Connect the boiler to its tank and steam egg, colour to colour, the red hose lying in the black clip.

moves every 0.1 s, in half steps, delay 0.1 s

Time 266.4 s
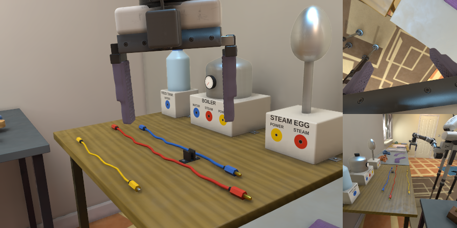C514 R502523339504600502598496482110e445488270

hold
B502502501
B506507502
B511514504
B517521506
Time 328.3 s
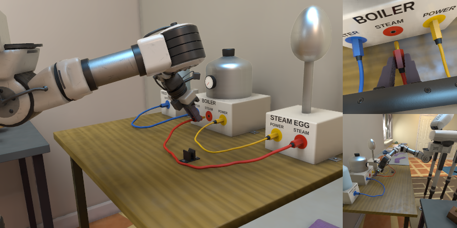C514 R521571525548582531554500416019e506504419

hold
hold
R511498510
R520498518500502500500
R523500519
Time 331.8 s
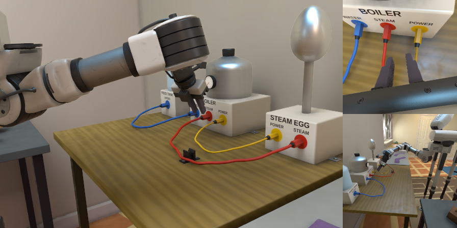C514 R522561511531584545582500443024e505502394

R491500438497460502500
R490498441498460501500
R493500439498460501500
R492500437498460501500
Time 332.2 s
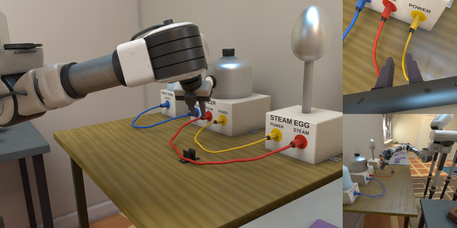C514 R520561498517585550595500467024e502506378

R492502437497460502500
R491504438496460500500
R491504438497460499500
R491506435497460499500
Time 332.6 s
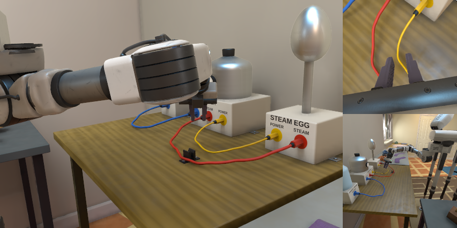C514 R519561485503586551600500495024e499513366

R491510435498460501500
R492514437498460501500
R491518435497460499500
R493520434497462499500
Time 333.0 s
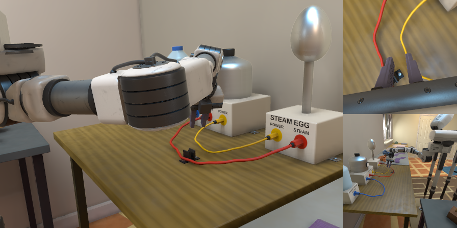C514 R517563472489586549597500523024e494520357

R493524434497462499500
R493526434497460499500
R493528434496460498500
R493526439497464499500
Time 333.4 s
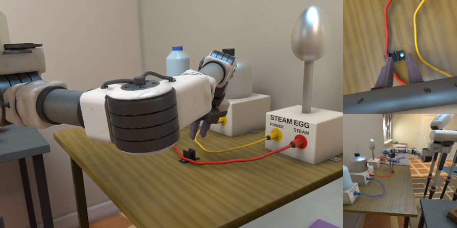C514 R516568458477587542588500548024e491526352

R495518461499476498500
hold
hold
R500500500498500501500
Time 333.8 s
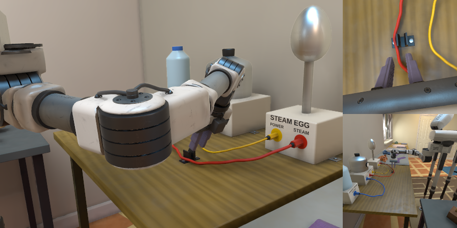C514 R515572450471588537578499563024e488529349

hold
hold
R490518503500502500500
R482538509500504500500
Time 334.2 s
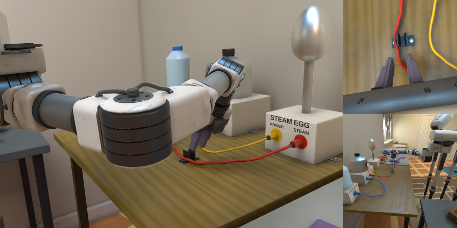C514 R515572450470588536578500563024e488528349

R481546507
R487542505500502500500
R494536501
R498532501
